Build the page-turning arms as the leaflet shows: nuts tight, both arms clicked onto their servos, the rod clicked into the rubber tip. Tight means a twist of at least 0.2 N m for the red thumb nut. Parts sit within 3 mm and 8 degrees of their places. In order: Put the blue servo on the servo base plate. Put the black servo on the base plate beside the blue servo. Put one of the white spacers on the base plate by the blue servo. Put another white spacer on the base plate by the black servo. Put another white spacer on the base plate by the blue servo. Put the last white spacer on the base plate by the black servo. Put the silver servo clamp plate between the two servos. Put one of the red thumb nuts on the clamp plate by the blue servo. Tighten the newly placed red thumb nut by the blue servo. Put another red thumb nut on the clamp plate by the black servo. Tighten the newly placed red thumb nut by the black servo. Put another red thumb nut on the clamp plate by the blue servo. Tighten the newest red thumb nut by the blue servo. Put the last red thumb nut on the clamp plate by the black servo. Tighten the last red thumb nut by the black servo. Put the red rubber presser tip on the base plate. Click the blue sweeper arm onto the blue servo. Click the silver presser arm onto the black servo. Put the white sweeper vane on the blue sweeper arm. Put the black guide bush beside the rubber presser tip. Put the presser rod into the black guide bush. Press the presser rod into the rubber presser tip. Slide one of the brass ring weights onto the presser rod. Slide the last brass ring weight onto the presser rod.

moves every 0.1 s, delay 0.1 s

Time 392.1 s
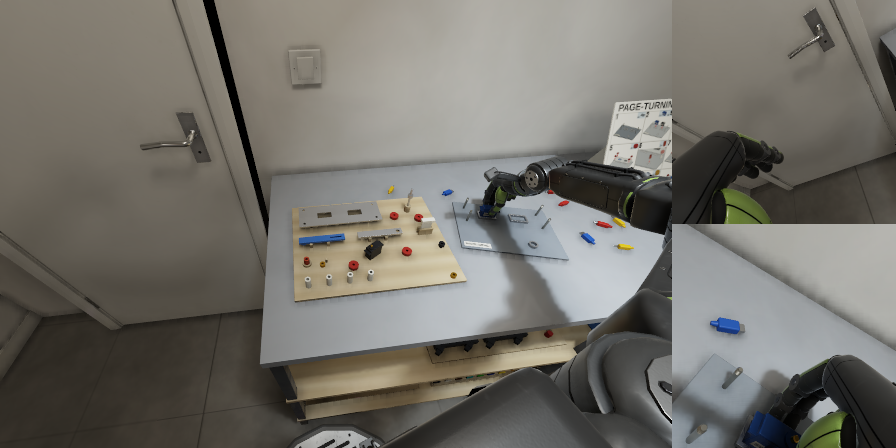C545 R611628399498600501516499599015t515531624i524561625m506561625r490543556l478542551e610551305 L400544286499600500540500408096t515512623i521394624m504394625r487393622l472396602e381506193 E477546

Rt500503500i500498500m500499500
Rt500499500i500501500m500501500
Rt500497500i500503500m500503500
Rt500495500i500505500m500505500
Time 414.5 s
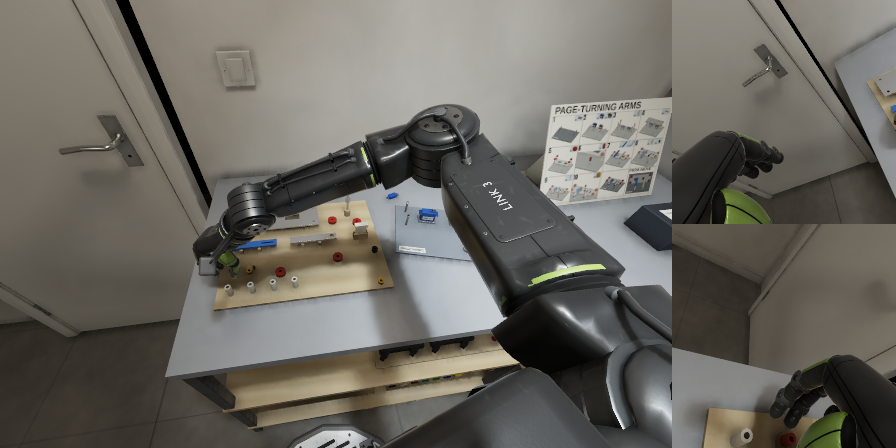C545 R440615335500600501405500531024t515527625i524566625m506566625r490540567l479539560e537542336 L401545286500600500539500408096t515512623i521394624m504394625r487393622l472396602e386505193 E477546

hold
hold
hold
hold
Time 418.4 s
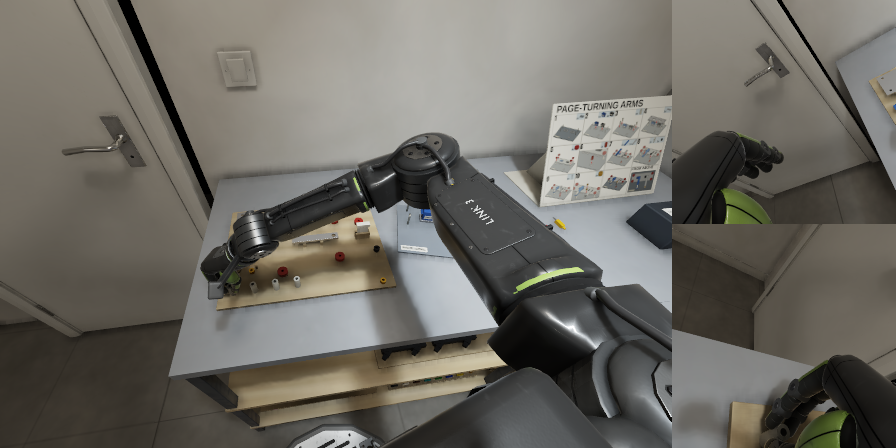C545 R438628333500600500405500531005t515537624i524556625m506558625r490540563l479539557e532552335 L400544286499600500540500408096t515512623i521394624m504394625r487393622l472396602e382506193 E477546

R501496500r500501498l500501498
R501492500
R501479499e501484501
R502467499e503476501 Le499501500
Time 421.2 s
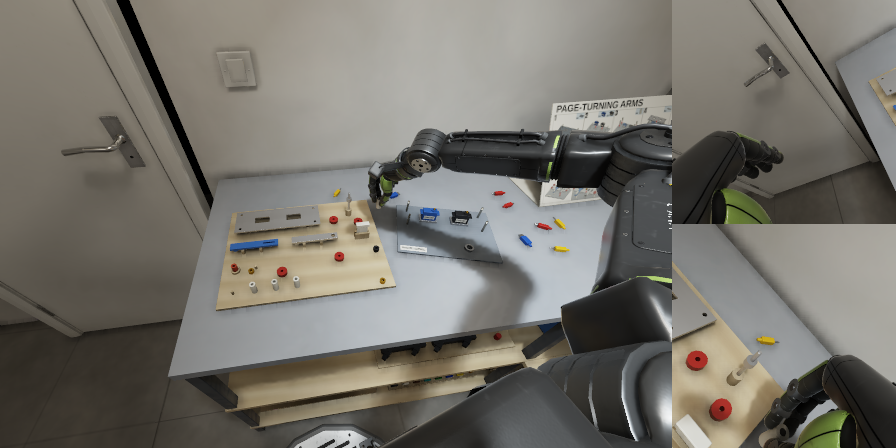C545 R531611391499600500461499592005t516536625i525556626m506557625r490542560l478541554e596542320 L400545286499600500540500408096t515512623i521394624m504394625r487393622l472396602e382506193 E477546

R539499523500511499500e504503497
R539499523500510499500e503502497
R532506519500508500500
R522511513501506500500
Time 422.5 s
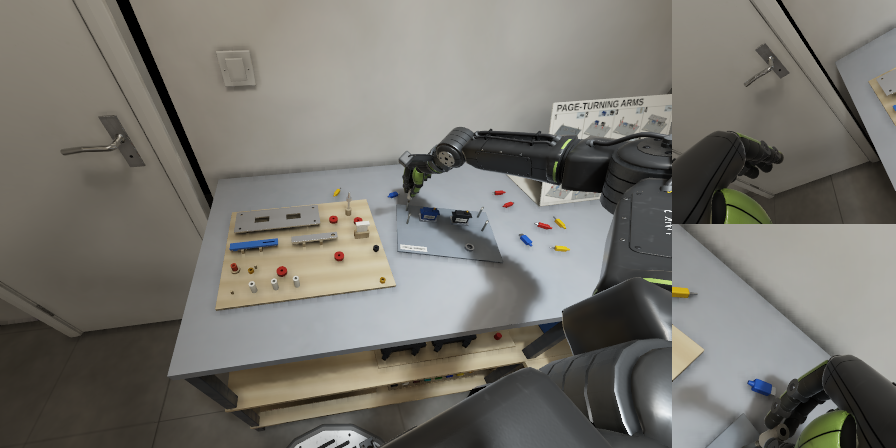C545 R551616404499600501479499598005t515536624i525556626m506557625r490542559l478541553e596544319 L400544286499600500540500408096t515512623i521394624m504394625r487393622l472396602e382506193 E477546

R500502498504500500500
R500503497504500500500
R500502497503500500500
hold
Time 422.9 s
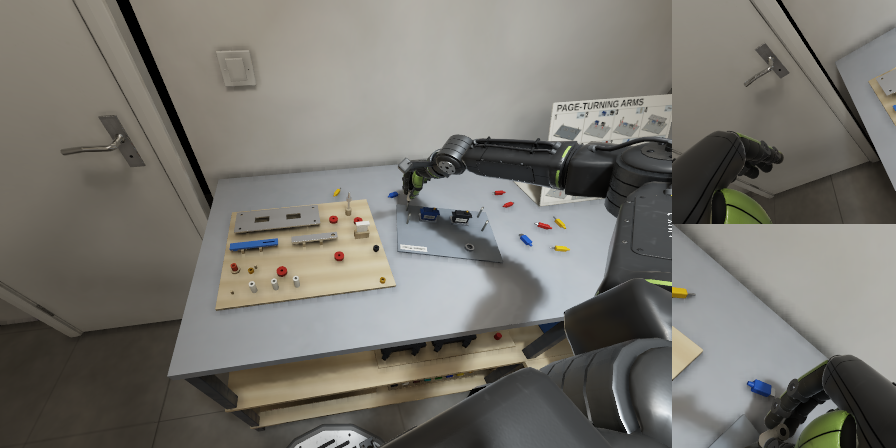C545 R551617404499600506480494598005t515536624i525556626m506557625r490542559l478541553e598545318 L400544286499600500540500408096t515512623i521394624m504394625r487393622l472396602e382506193 E477546

hold
hold
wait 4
R500499498501500500500
hold
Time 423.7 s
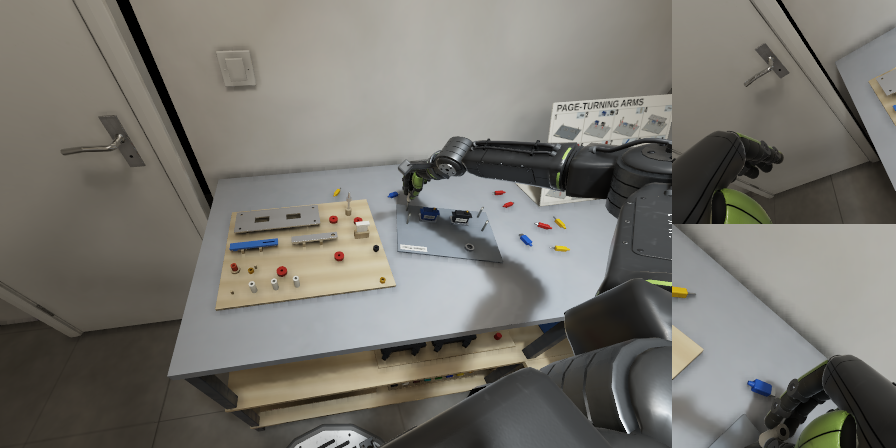C545 R551618404499600507480493598005t515536624i525556626m506557625r490542559l478541553e598545318 L400544286499600500540500408096t515512623i521394624m504394625r487393622l472396602e382506193 E477546

R500499499501500500500
R500500499
hold
R500500499
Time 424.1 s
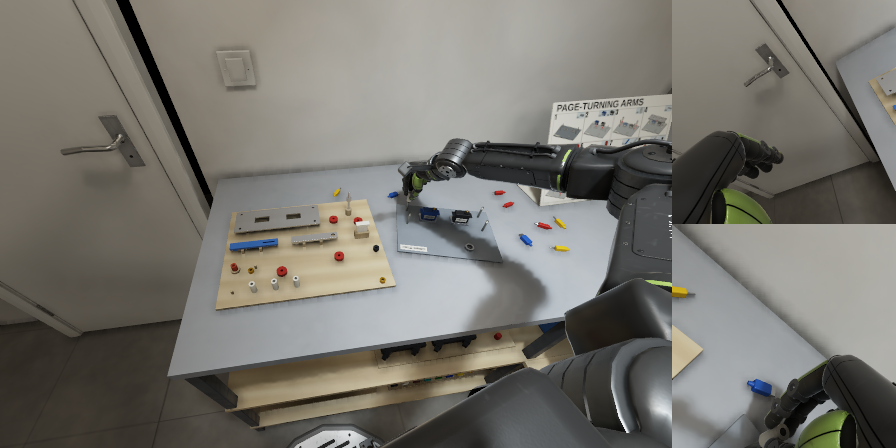C545 R552618404499600508480492598005t515536624i525556626m506557625r490542559l478541553e598545318 L400544286499600500540500408096t515512623i521394624m504394625r487393622l472396602e382506193 E477546

R500501499
R500502499
hold
hold
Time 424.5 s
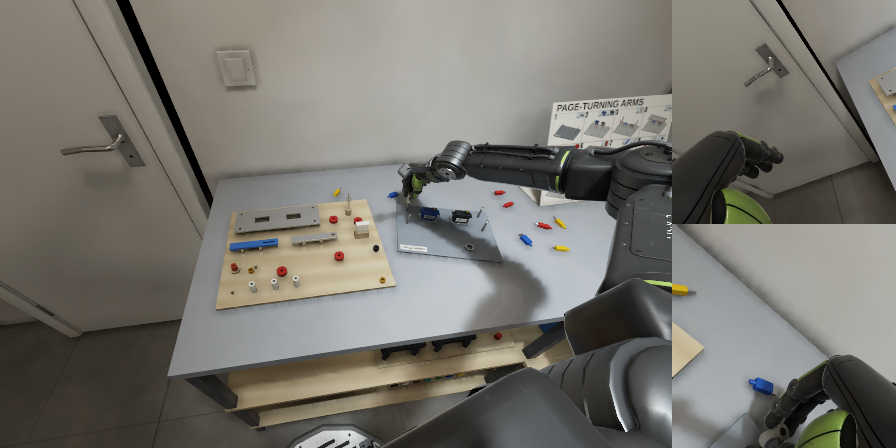C545 R552619404499600508480492598005t515536624i525556626m506557625r490542559l478541553e598546318 L400544286499600500540500408096t515512623i521394624m504394625r487393622l472396602e382506193 E477546

hold
R500507499t501510497i498495499m500495498
R500515499t502514496i498493498m500493497r500501499l501500499
R500519499499500501500t502514495r500501498
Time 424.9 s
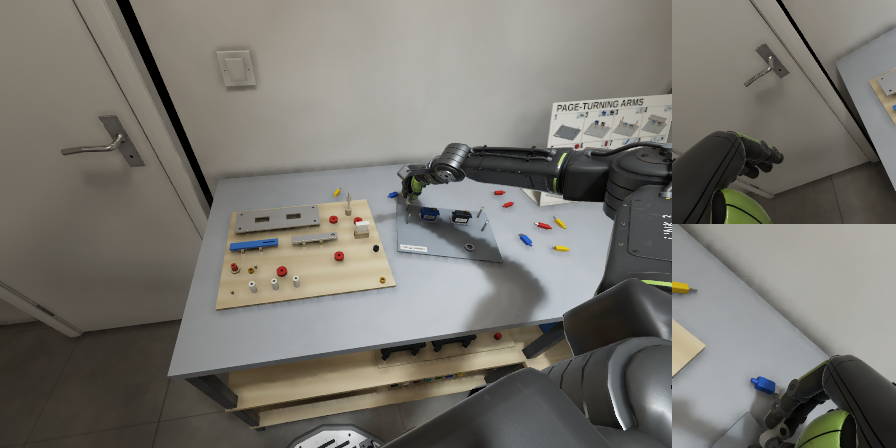C545 R552622404500600508480492598004t516537624i524556626m506557625r490542559l478541553e598546318 L400544286499600500540500408096t515512623i521394624m504394625r487393622l472396602e382506193 E477546

R500517499m499493496l500501498
R500511499r500501498
R499504499
hold
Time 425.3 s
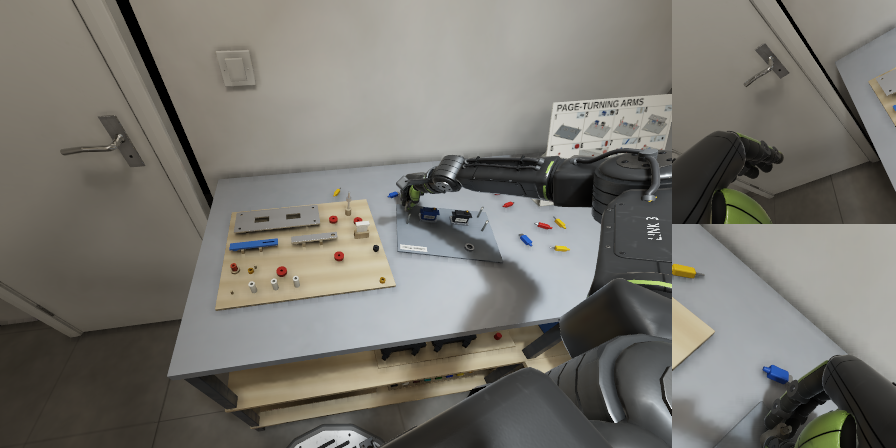C545 R552628404498600507480493598003t516538624i524556626m506556625r490543557l478542551e596549320 L400544286499600500540500408096t515512623i521394624m504394625r487393622l472396602e382506193 E477546

Rt501510497i499494498m500495498
Rt500503499i500498499m500498499
Rt500499500i500501500m500501500
Rt500497500i500504500m500503500
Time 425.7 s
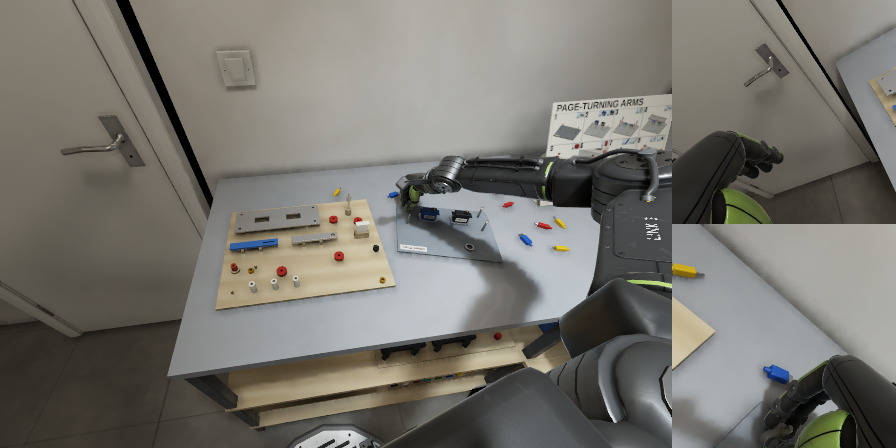C545 R551628404498600507480493598005t516537624i525556626m506557625r490543556l478542551e596549320 L400544286499600500540500408096t515512623i521394624m504394625r487393622l472396602e382506193 E477546

Rt500495500i500506500m500505500
Rt500490500i499512500m500511500r500498503l501498503
Rt500492500i499508500m500508500r500499503l500499503
Rt500495500m501504500r500498507l501498505
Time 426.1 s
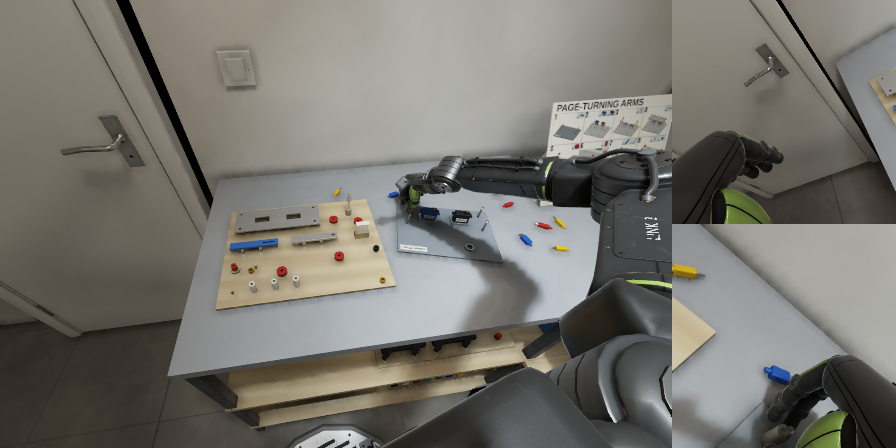C545 R551628404498600507480493598020t515529624i524565626m506565625r490542558l478541553e596549320 L400544286499600500540500408096t515512623i521394624m504394625r487393622l472396602e382506193 E477546

Rr500499505
R501499499r500500504l500500502
Rr500500502l500500502
Rr500500502
Rl501499503
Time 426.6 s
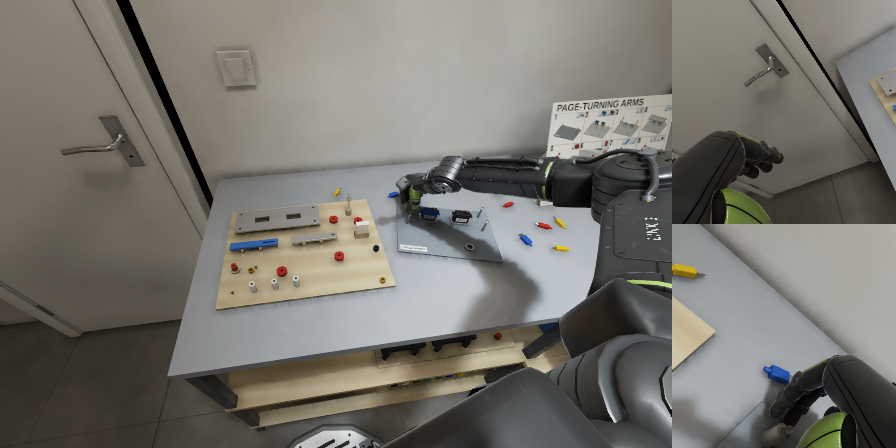C545 R552628404498600507480493598025t515526624i524567626m507567625r490541564l478540557e596549320 L400544286499600500540500408096t515512623i521394624m504394625r487393622l472396602e382506193 E477546

Rl501500501
Rr500500501l501500501
R500496499
R500483499e504491498
R499470498e505486495
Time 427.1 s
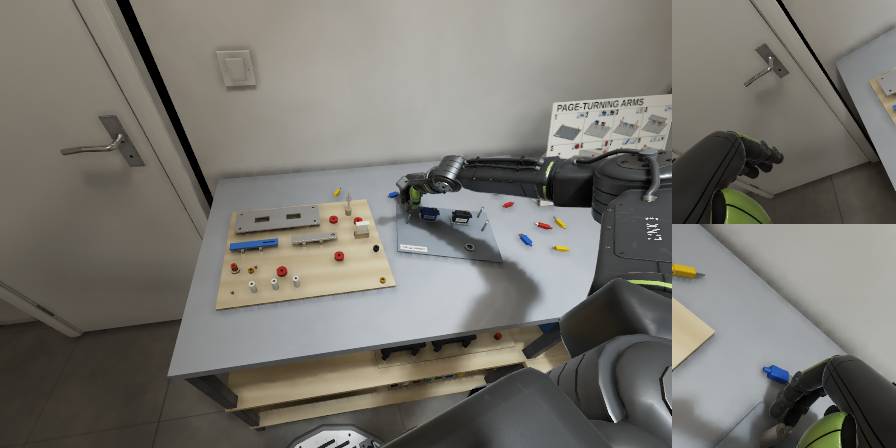C545 R552627404498600507480493598025t515526624i524567626m507567625r490541566l479539559e596549320 L400544286499600500540500408096t515512623i521394624m504394625r487393622l472396602e382506193 E477546

R495468494
R489475489
R479482483500502500500
R473490477499503500500
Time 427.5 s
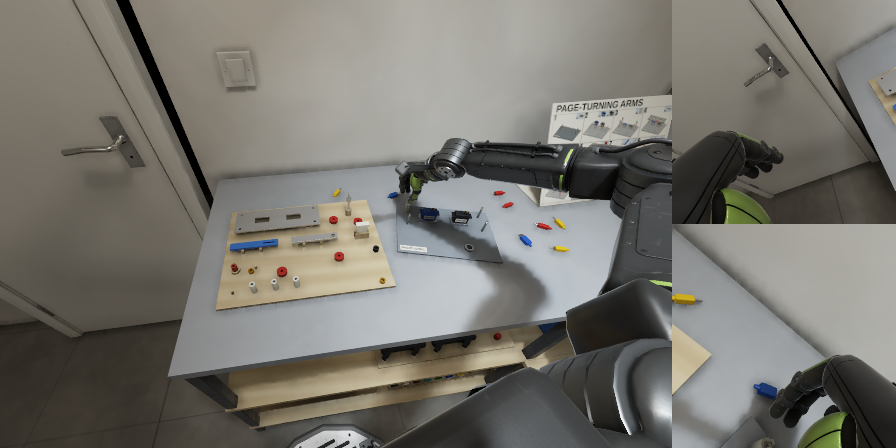C545 R548616401498600507480493598025t515526624i524567626m507567625r490541566l479539559e599545317 L400544286499600500540500408096t515512623i521394624m504394625r487393622l472396602e382506193 E477546

R470495474499503500500
R470498474499502500500
R469499473499502500500
R468499472499503500500e490497508
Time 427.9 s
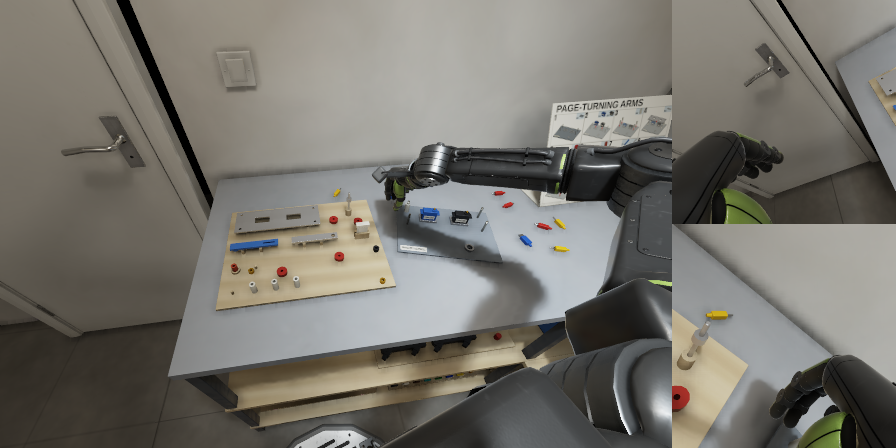C545 R535614390499600506484494599025t515526624i524567626m507567625r490541566l479539559e598545318 L400544286499600500540500408096t515512623i521394624m504394625r487393622l472396602e382506193 E477546

R465499470499503500500e486495511
R463499468499502500500
R461499466498502500500
R459500465498503500500
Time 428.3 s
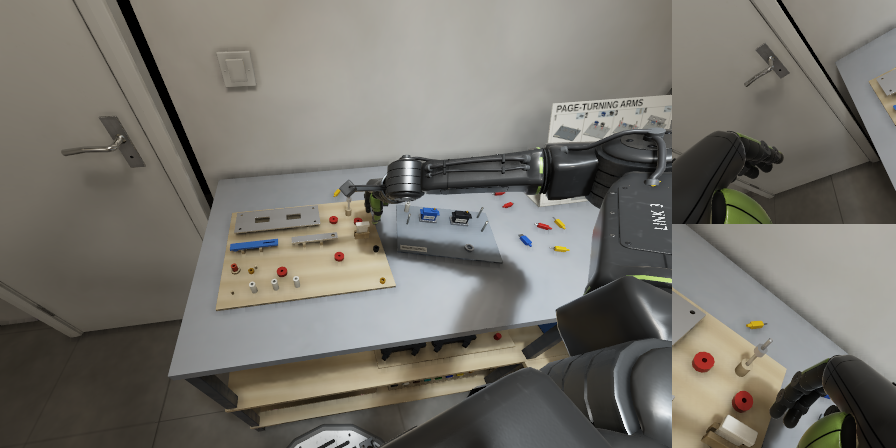C545 R520614377499600505488495599025t515526624i524567626m507567625r490541566l479539559e592544322 L400544286499600500540500408096t515512623i521394624m504394625r487393622l472396602e382506193 E477546

R459499465499503500500e469498518
R460499465499502500500e463497518
R462499467499502500500e463499516
R464499468499503500500e460500515
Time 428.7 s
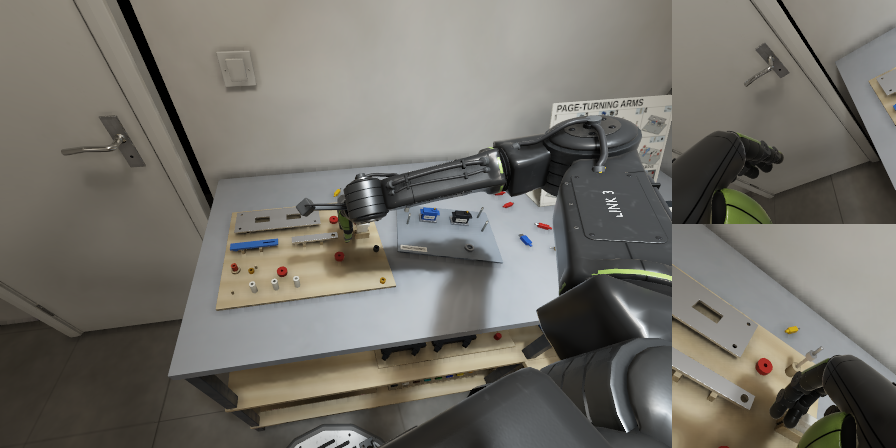C545 R502614362499600503493497600025t515526624i524567626m507567625r490541566l479539559e579543330 L400544286499600500540500408096t515512623i521394624m504394625r487393622l472396602e382506193 E477546

R467499470499503500500
R468498473499502500500
R471501474498502500500
R470499474499503500500e462502506
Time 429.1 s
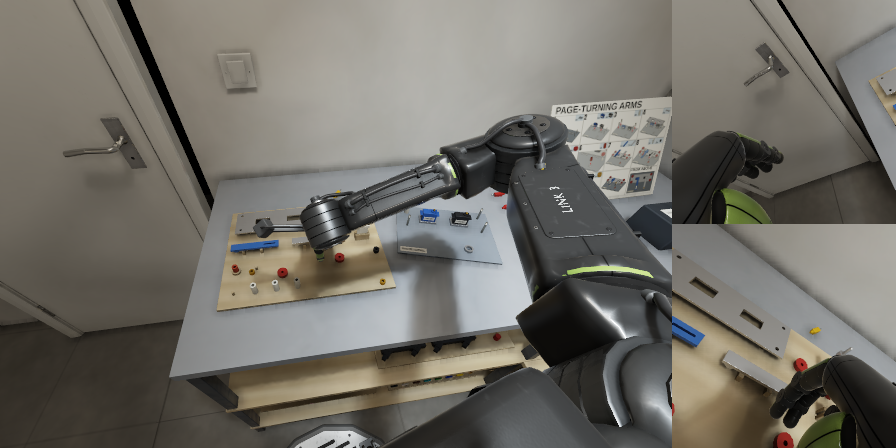C545 R487616349500600502496498600025t515526624i524567626m507567625r490541566l479539559e563545335 L400546286499600500540500408096t515512623i521394624m504394625r487393622l472396602e382506193 E477546

R471502474499503500500e460502504
R473506476499502500500
R483514484
R494520494
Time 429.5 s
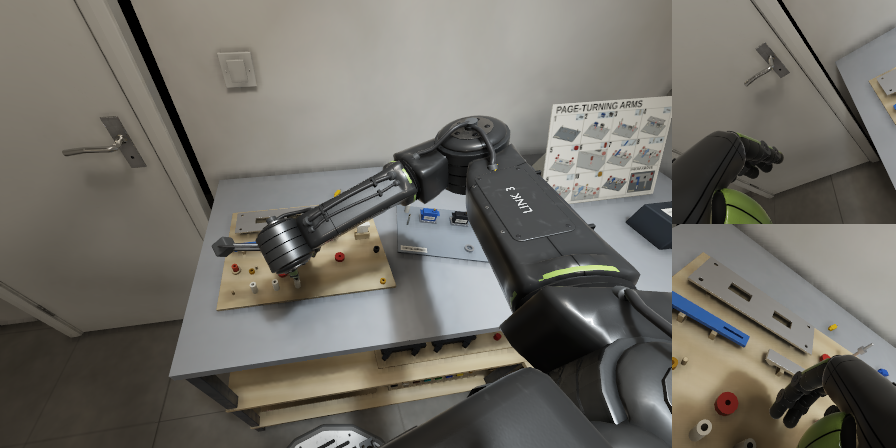C545 R475617339500600500500500600025t515526624i524567626m507567625r490541566l479539559e546547337 L400545286499600500540500408096t515512623i521394624m504394625r487393622l472396602e382506193 E477546

R501515499
hold
hold
hold
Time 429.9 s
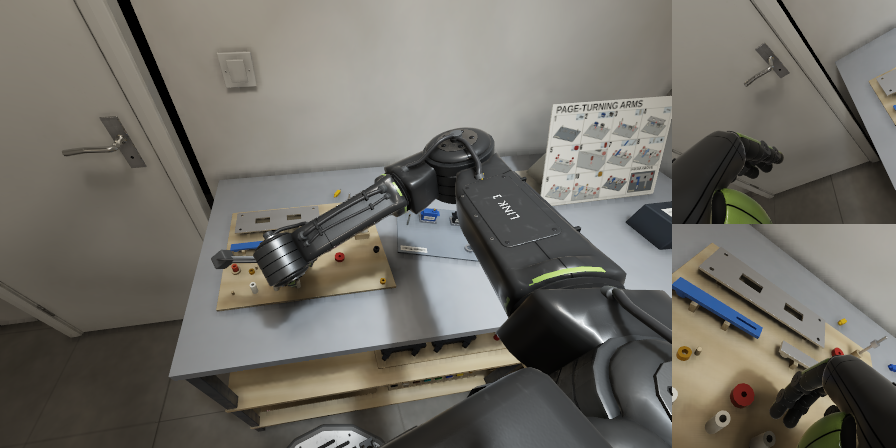C545 R475623338500600500500500600025t515526624i524567626m507567625r490541566l479539559e543551337 L400545286499600500539500408096t515512623i521394624m504394625r487393622l472396602e382506193 E477546

hold
R501499500
R502499501
hold
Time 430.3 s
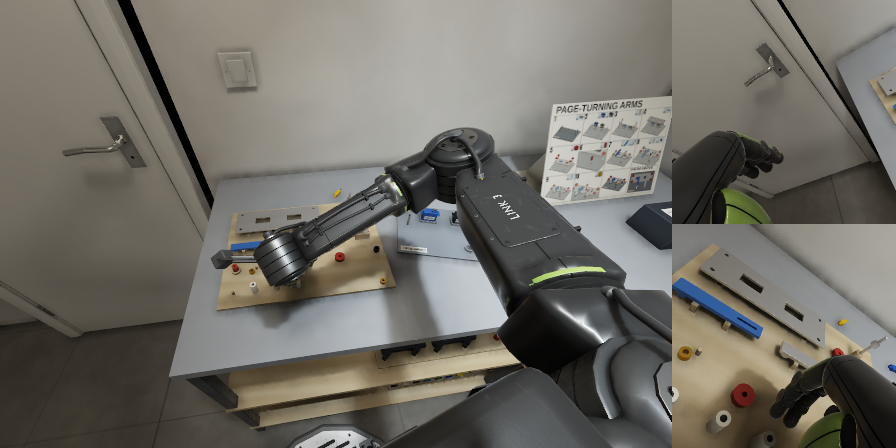C545 R475623338500600500500500600025t515526624i524567626m507567625r490541566l479539559e543551337 L400545286499600500539500408096t515512623i521394624m504394625r487393622l472396602e382506193 E477546

hold
hold
R502508500
R503515501500501500500
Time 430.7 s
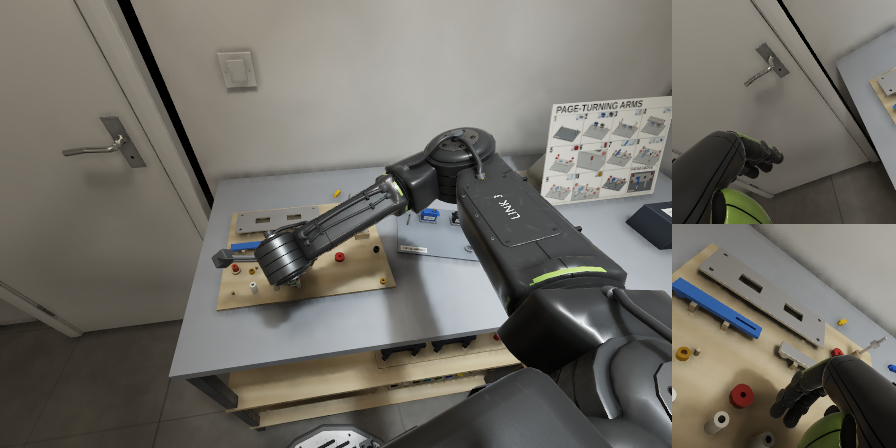C545 R475623339500600500500500600025t515526624i524567626m507567625r490541566l479539559e544551337 L400545286499600500540500408096t515512623i521394624m504394625r487393622l472396602e382506193 E477546

R503515500
R502510500
R501505499
hold
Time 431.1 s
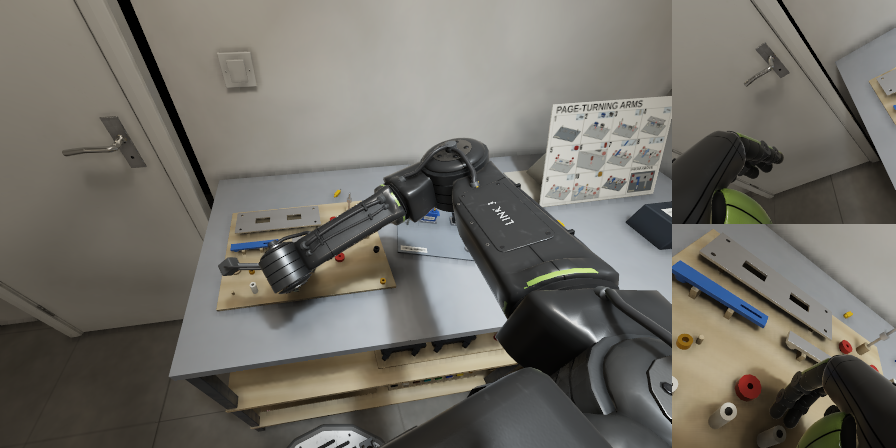C545 R476629339500600500501500600025t515526624i524567626m507567625r490541566l479539559e543555337 L400545286499600500540500408096t515512623i521394624m504394625r487393622l472396602e382506193 E477546

hold
R501499500t500505500i500493499m500496500
hold
Ri500494500m500496500
Rt499504500i500496500m500496500
